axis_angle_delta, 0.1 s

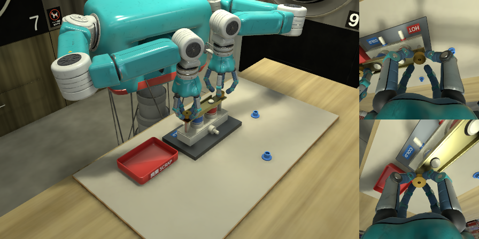R 423 -94 912, 0 0 -100, 98 20 0, 22, tips 0 -18 124, 18 0 123, 0 18 123, -18 0 123. L 381 59 923, 0 0 -100, -71 70 0, 35, tips 0 24 123, 24 0 123, 0 -24 123, -24 0 123. Base. Camera 1110 -539 1477, -69 42 -58, 52 85 -1

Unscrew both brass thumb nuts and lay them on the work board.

right position: 0.0 0.0 0.1; rotation: 0.01 -0.01 1.00 27.5; gripper: 0.8; thumb: 0.0 0.8 -0.3; index: -1.1 -0.1 -0.4; middle: 0.0 -0.9 -0.4; ring: 1.0 -0.1 -0.4
left position: 0.0 0.1 -0.9; rotation: 0.00 0.00 -1.00 27.0; gripper: 2.8; thumb: 0.0 -0.5 0.0; index: -0.5 0.0 0.0; middle: 0.0 0.4 0.0; ring: 0.5 0.0 0.0
base: 0.0 0.0 0.0
